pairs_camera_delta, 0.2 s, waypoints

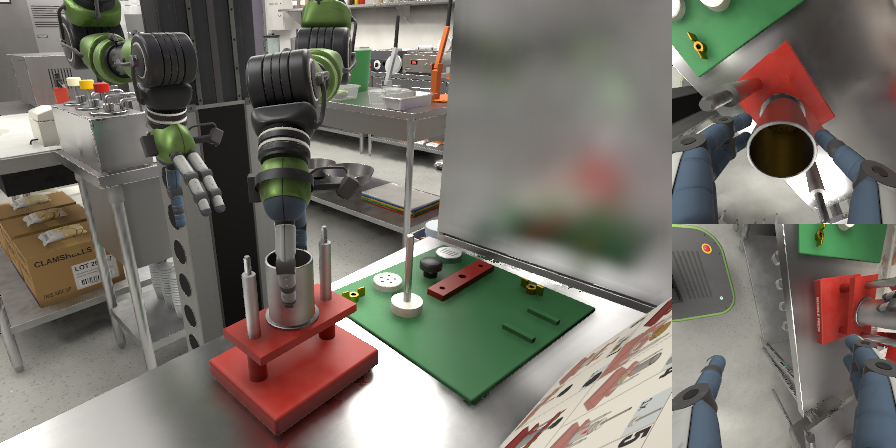R -229 -19 750, 29 96 5, 58 -14 -80, 126, tips 0 -75 146, 12 74 147, -12 74 147. L -57 65 581, 1 92 40, 4 39 -92, 68, tips 0 43 145, 12 -43 147, -12 -42 147. Camera 1307, -1 -92 -39

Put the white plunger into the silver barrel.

R: position x=+0 y=+0 z=+0 index index_x=+0 index_y=+0 index_z=+0 middle middle_x=+0 middle_y=+0 middle_z=+0 | L: position x=-1 y=-22 z=-8 grip=+1 thumb thumb_x=+0 thumb_y=+0 thumb_z=+0 index index_x=+0 index_y=+0 index_z=+0 middle middle_x=+0 middle_y=+0 middle_z=+0
